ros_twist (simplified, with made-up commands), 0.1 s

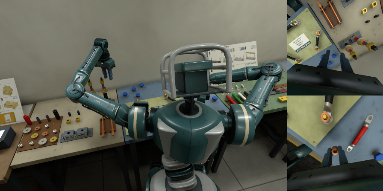R 357 -122 64, 1 -1 -100, 97 -23 1, 20. L 371 449 267, -1 -1 -100, 43 90 -1, 33. Base. Camera -497 92 822, 78 13 -62, 12 -99 -6

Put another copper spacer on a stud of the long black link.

right_twist: {linear: {x: -0.138, y: 0.234, z: 0.057}, angular: {x: 0.02, y: -0.01, z: 0.97}}
right_gripper: {position: 0.011}
left_twist: {linear: {x: 0.000, y: 0.000, z: 0.000}, angular: {x: 0.00, y: 0.00, z: 0.00}}
left_gripper: {position: 0.033}
cmd_vel: {linear: {x: 0.000, y: 0.000}, angular: {z: 0.00}}
